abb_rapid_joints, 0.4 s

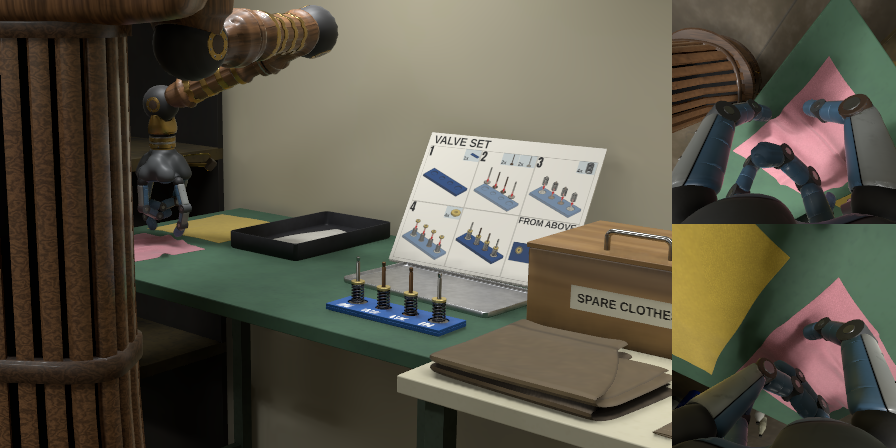R joints 24 94 -113 102 88 -67 -63, 635 -31 879, 1 0 -100, -77 64 -1, 0, tips 0 35 115, 50 0 179, 0 -6 140, -49 0 179. L joints 44 76 -105 129 69 -87 -42, 482 104 879, 0 0 -100, 64 77 0, 80, tips 0 50 179, 37 0 179, -1 -49 179, 26 0 114. Torso joints 337. Base. Camera -1745 -708 1377, 97 11 -20, 12 -99 0
T_ROB_R: MoveAbsJ [24.5,93.7,-112.8,102.1,88.2,-66.9,-62.8], vmax, fine, tool0;
T_ROB_R: g_MoveTo 0.0;
T_ROB_R: Set_thumb [0.0,35.3,114.9];
T_ROB_R: Set_index [49.7,0.2,178.7];
T_ROB_R: Set_middle [-0.3,-6.5,140.1];
T_ROB_R: Set_ring [-49.4,0.2,178.7];
T_ROB_L: MoveAbsJ [44.2,76.5,-105.2,129.2,69.5,-86.9,-42.4], vmax, fine, tool0;
T_ROB_L: g_MoveTo 79.7;
T_ROB_L: Set_thumb [0.0,49.9,179.1];
T_ROB_L: Set_index [37.4,0.0,178.7];
T_ROB_L: Set_middle [-0.5,-49.5,178.5];
T_ROB_L: Set_ring [25.9,-0.1,113.6];
Set_torso [336.5];
Set_base [0.0,0.0,0.0];

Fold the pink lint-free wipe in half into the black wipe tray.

T_ROB_R: MoveAbsJ [24.5,93.7,-112.8,102.2,88.2,-66.9,-62.9], vmax, fine, tool0;
T_ROB_R: Set_thumb [0.0,33.8,119.4];
T_ROB_R: Set_index [49.7,0.0,178.8];
T_ROB_R: Set_middle [-0.3,-12.8,129.8];
T_ROB_R: Set_ring [-49.3,0.2,178.9];
T_ROB_L: g_MoveTo 65.2;
T_ROB_L: Set_thumb [0.0,39.9,180.1];
T_ROB_L: Set_index [37.7,0.0,178.8];
T_ROB_L: Set_middle [0.5,-43.5,179.5];
T_ROB_L: Set_ring [25.6,-0.1,113.7];
Set_base [0.1,0.1,0.0];
